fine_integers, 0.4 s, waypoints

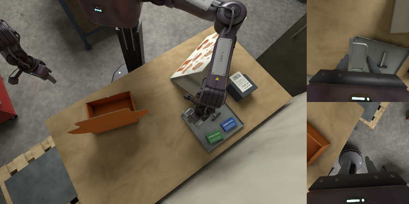R 433 -274 1072, 0 0 -100, -18 -98 0, 45. L 493 476 985, 1 0 -100, -78 63 -1, 55. Base. Camera 713 288 1786, -32 -4 -95, -15 99 1
43267,-27361,107204,-31281,2820,54,4476,49291,47576,98458,-13523,28288,-88,5542,0,0,0

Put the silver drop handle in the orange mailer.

43308,-27408,107171,-31269,2815,59,4476,46968,33434,99031,-17843,25879,-92,4325,10,-4,0
